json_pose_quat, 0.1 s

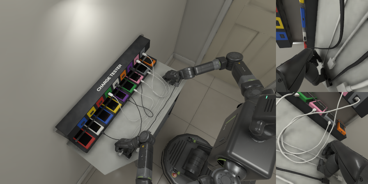R 492 -258 -4, 0 0 -100, 100 -5 0, 5, tips 18 32 106, 18 61 108, 6 43 74, -10 40 66, -22 39 60. L 486 344 1, -2 71 -71, -100 -3 0, 12, tips 17 -28 106, 17 -66 108, 7 -44 74, -10 -40 66, -21 -39 60. Base. Camera 307 402 1049, 27 -39 -88, -83 -56 -1
{"right": {"position": [0.492, -0.258, -0.004], "rotation": [0.000, -0.723, -0.691, -0.002], "gripper": 0.005, "thumb": [0.018, 0.032, 0.106], "index": [0.018, 0.061, 0.108], "middle": [0.006, 0.043, 0.074], "ring": [-0.010, 0.040, 0.066], "little": [-0.022, 0.039, 0.060]}, "left": {"position": [0.486, 0.344, 0.001], "rotation": [0.267, -0.665, 0.642, 0.274], "gripper": 0.012, "thumb": [0.017, -0.028, 0.106], "index": [0.017, -0.066, 0.108], "middle": [0.007, -0.044, 0.074], "ring": [-0.010, -0.040, 0.066], "little": [-0.021, -0.039, 0.060]}, "base": [0.000, 0.000, 0.000]}

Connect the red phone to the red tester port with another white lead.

{"right": {"position": [0.491, -0.258, -0.008], "rotation": [0.002, -0.723, -0.691, 0.002], "gripper": 0.002, "thumb": [0.017, 0.037, 0.106], "index": [0.018, 0.057, 0.109], "little": [-0.021, 0.039, 0.060]}, "left": {"position": [0.485, 0.344, -0.002], "rotation": [0.266, -0.663, 0.643, 0.275], "gripper": 0.008, "thumb": [0.018, -0.032, 0.106], "index": [0.018, -0.061, 0.108]}}
